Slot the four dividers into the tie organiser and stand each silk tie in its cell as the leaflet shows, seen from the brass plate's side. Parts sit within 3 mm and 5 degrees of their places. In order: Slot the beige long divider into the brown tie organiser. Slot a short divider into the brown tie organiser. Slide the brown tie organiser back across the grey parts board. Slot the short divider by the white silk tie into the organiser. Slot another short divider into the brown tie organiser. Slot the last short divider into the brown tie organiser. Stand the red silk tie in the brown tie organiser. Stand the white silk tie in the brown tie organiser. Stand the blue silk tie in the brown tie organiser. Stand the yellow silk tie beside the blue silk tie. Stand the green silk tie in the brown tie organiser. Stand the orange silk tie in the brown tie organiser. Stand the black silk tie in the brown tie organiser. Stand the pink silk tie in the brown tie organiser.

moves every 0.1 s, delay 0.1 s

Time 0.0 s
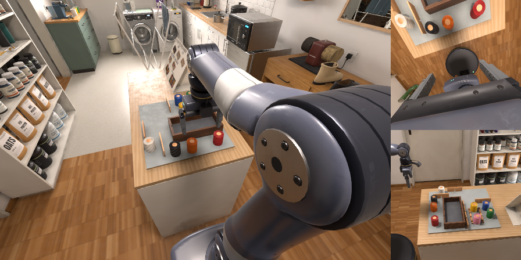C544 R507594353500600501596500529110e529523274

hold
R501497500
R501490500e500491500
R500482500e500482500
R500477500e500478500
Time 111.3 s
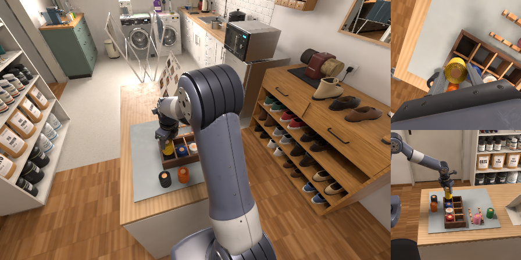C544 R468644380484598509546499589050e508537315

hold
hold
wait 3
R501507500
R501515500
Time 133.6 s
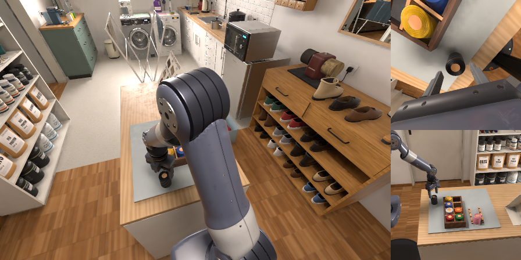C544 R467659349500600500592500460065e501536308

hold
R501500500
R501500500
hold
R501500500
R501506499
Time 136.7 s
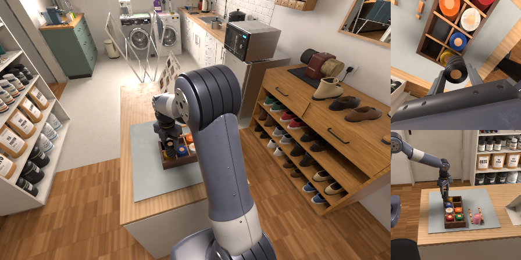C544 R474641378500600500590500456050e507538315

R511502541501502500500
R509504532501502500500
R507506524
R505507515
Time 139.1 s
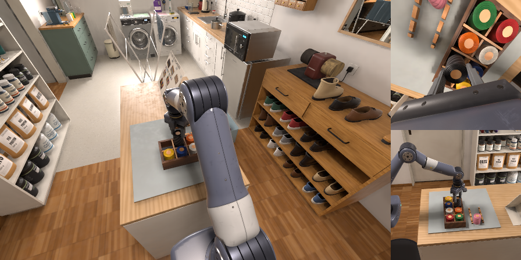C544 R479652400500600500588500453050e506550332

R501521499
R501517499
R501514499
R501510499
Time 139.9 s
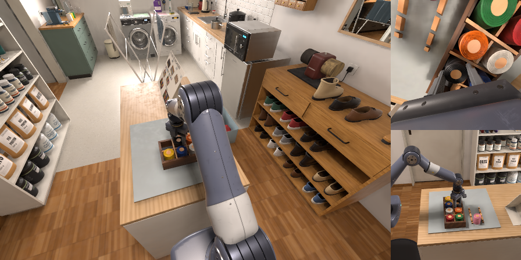C544 R479663400500600500588500453050e504556337

R501499499500501500515
hold
hold
hold
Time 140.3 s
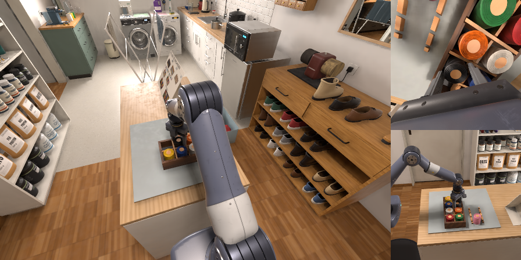C544 R479663400500600500588500452064e504556337

hold
hold
R501487499
R502475502
R508470513502499500500
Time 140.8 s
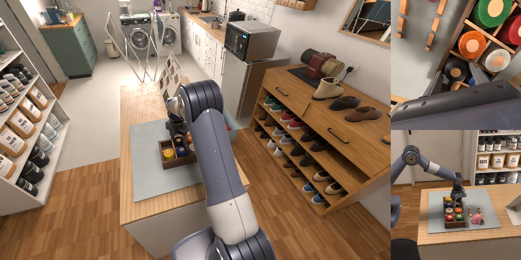C544 R480660400500600500588500452065e505555336

R515473526503498499500
R522482537504497498500
R526493544505497497500
R526501546506497497500
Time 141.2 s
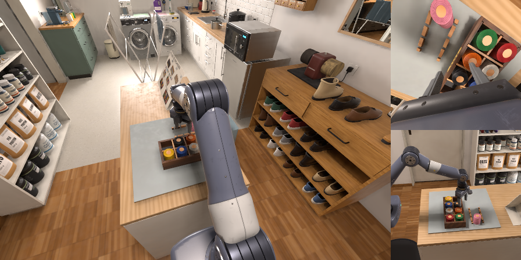C544 R487650414502600505589500455065e508555337

R526504545506497497500
R523506540506497498500
R520508535505498498500
R517510528504499498500
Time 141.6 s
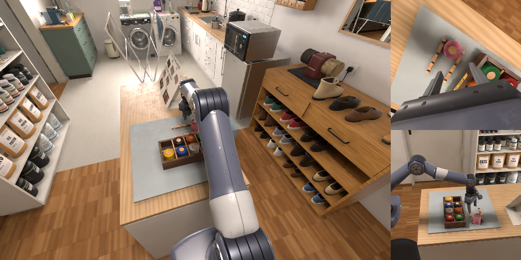C544 R497652433506599513591500459065e512566346

R512511521503499499500
R508510512
R504508505
hold
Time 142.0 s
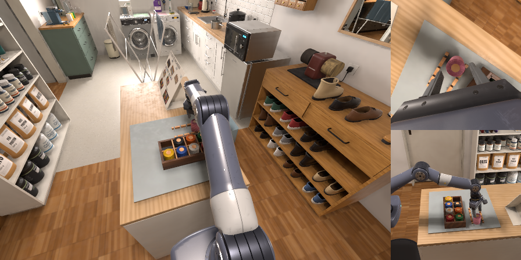C544 R502657441507598516592500460065e513575352

R500501500
hold
hold
hold
hold
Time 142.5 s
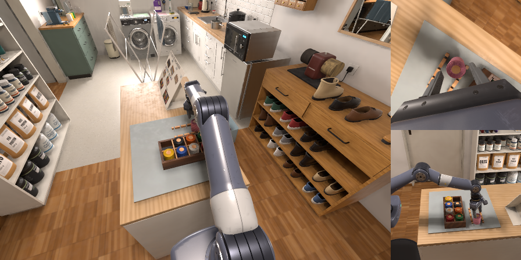C544 R502658441507598517592500460065e514576352

hold
R500505499
R499511499
R500513499
R501512498
R501510499
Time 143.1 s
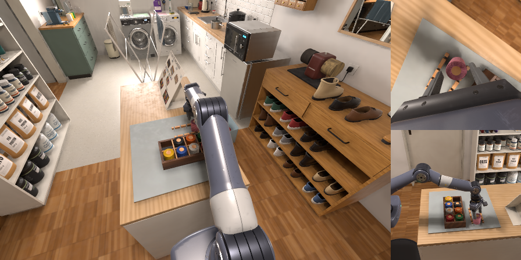C544 R501662441507598517592500460065e513578353

R500507499
hold
hold
hold
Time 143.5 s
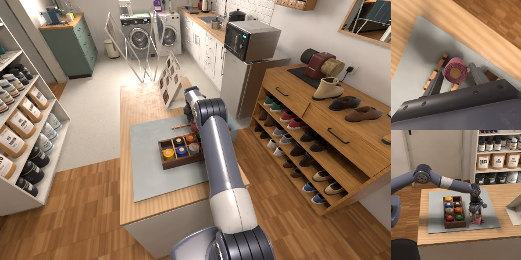C544 R501665441507598517592500460065e513579354

R501499500500500500478
hold
hold
hold
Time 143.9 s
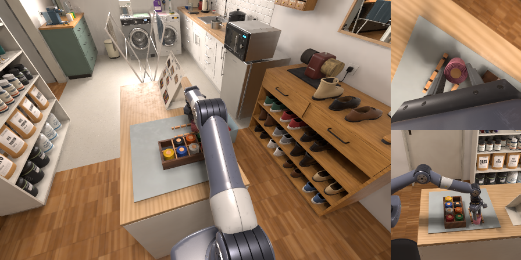C544 R501665441507598517592500460050e513579354

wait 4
R499487498
R497473495
R488465485
R479465474500501500500
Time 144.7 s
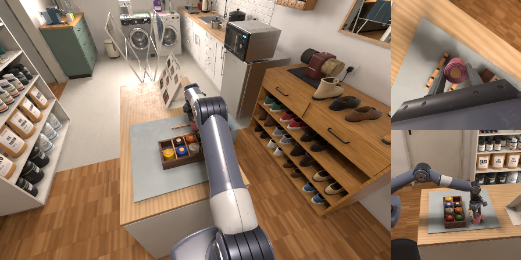C544 R501660440507598517592500460050e513576352

R473467466500502500500
R470473463500503500500
R468478461500503500500
R467481459499502500500
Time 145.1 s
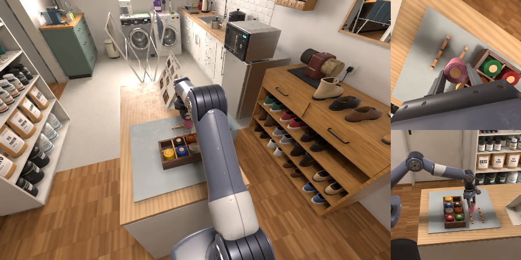C544 R490646427507598517591501458050e508560342

R467485459499502500500
R468489460500502500500
R470493462500502500500
R473497465499502500500
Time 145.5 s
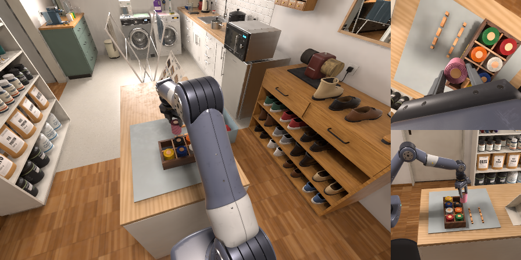C544 R475640409508598517589500455050e503549330

R479503473
R484508480500501500500
R491509488
R497507494
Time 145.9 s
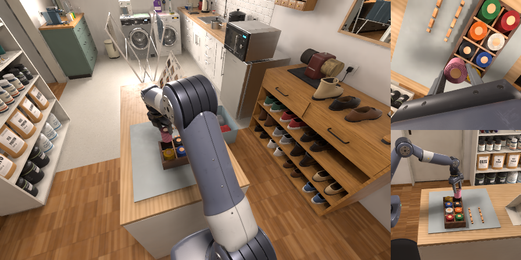C544 R465641397509598516588500453050e498546324

R500504498
hold
hold
hold
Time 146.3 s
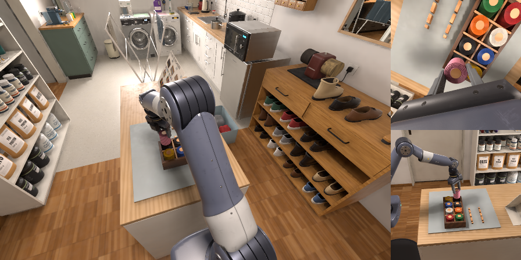C544 R464644396509598516588500453050e497547324

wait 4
R502506500
R503514500
R503520500
R502522499
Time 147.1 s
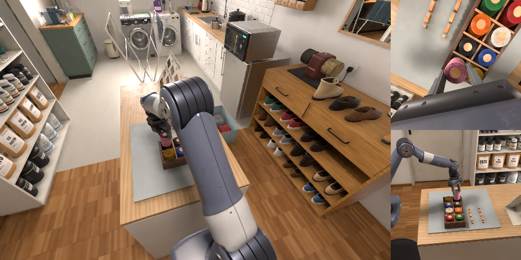C544 R464648396509598516588500453050e497548325

R501521499
R501521499
R501518499
R501515499
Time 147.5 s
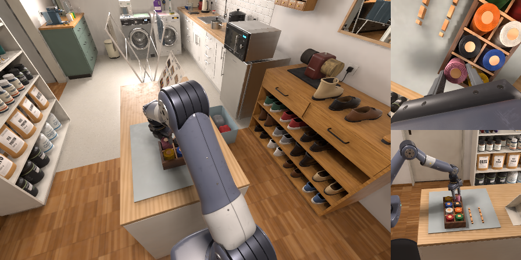C544 R464658396509598516588500453050e495552328

R501510499
R501507499
hold
hold
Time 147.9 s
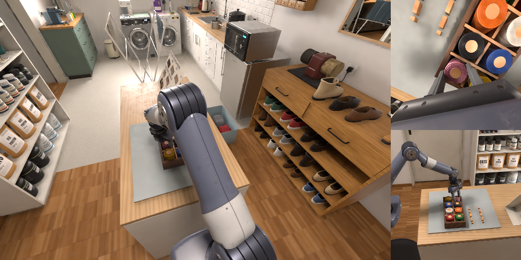C544 R464663396509598516588500453050e494554330

R501500499500500500516
hold
hold
hold
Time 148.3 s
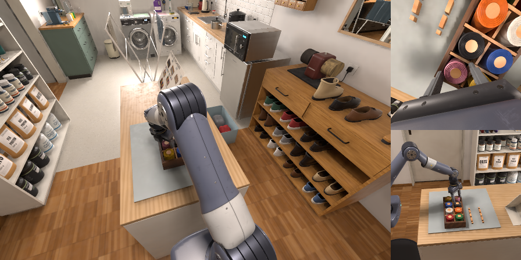C544 R464663396509598516588500453066e494554330

hold
hold
R502488499
R502476497
R506466490
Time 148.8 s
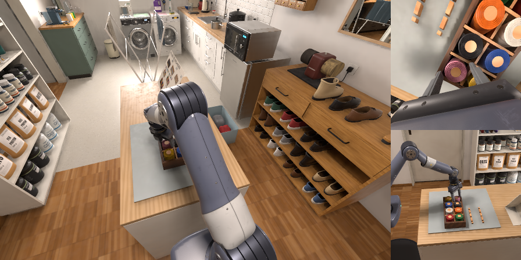C544 R464659396509598516588500453066e494553329

R510461482
R514461475
R515465472
R515470473
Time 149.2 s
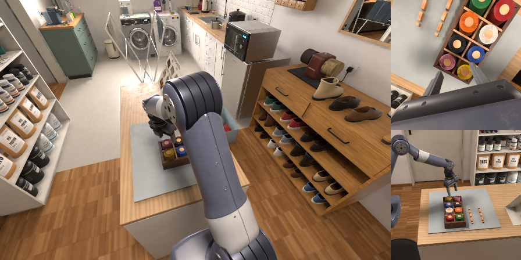C544 R469643388509598516588500453066e500542319

R514475475
R513481478
R511486482
R508493487
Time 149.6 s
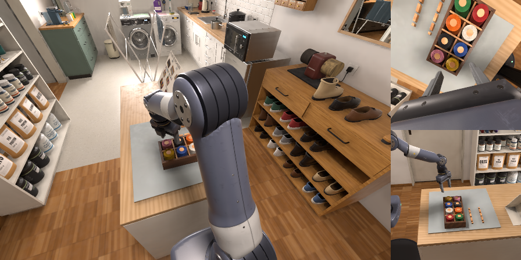C544 R474634377509598516588500453066e507534308

R505498491
hold
R501500499
hold
hold
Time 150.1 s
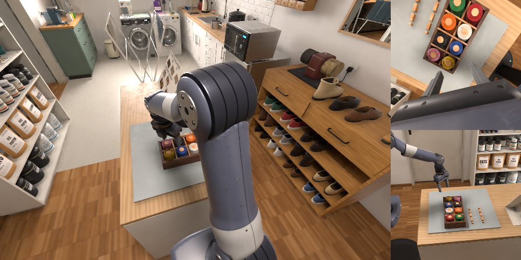C544 R476633374509598516588500453066e509532304

hold
hold
hold
R502500500
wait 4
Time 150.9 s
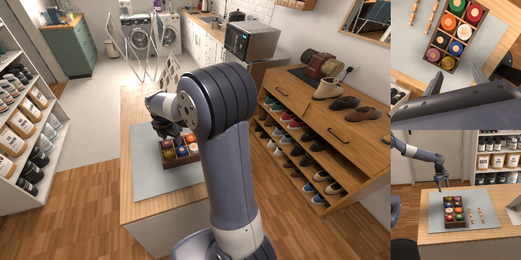C544 R476633374509598516588500453066e509532305

hold
hold
hold
hold
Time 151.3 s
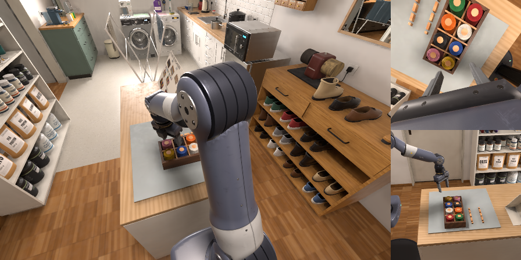C544 R476633374509598516588500453066e509532305

hold
hold
hold
hold
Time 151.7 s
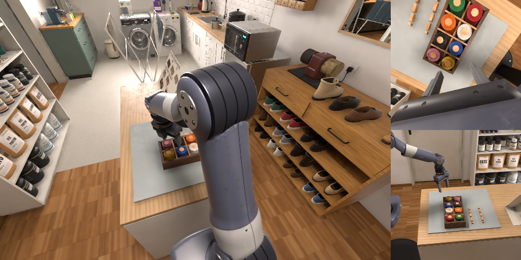C544 R476633374509598516588500453066e509532305

done
